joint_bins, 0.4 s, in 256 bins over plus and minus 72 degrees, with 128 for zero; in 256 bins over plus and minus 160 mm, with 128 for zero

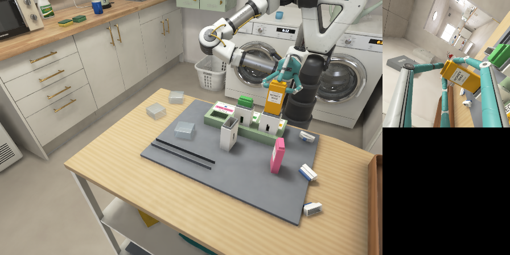R joints 64 34 -111 129 -46 -100 -79, 545 -24 236, 99 8 9, 9 2 -100, 37, tips 0 -14 195, 28 11 199, -29 11 199. Torso joints 358. Base. Camera 1221 122 601, -63 -45 -64, -56 83 -3

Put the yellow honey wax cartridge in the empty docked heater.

127 128 128 127 127 128 129 32 128 128 128 128 128 128 128 128 128 128 128 128 128
